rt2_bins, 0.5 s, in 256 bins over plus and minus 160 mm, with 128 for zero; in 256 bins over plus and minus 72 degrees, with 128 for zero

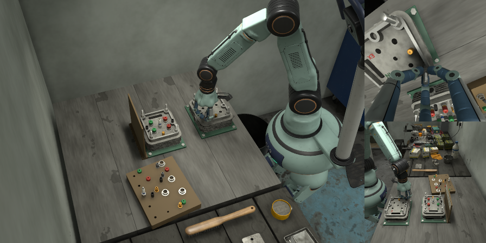R 297 -171 93, 0 1 -100, 84 55 0, 9, tips 0 -12 147, 11 7 147, -10 6 146. Base. Camera 791 885 1287, -24 -64 -73, -94 34 1

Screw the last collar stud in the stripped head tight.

0 128 128 128 127 129 29 255 128 128 128 128 128 127 128 128 128 128 128 128
